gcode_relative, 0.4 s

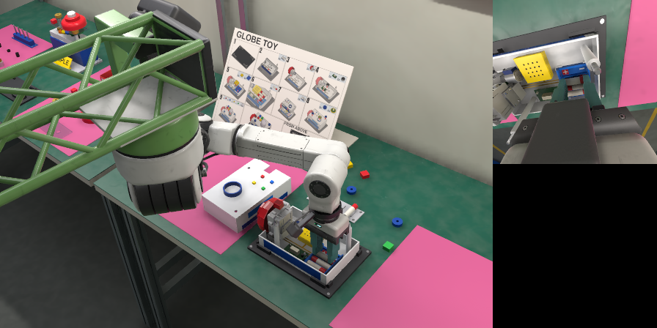R 660 -38 43, 0 -1 -100, 16 -99 1, 32. Base. Camera 25 -686 1068, 43 64 -64, 78 -62 -8

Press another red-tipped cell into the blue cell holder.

G91 G1 X0.3 Y-0.5 Z-11.2
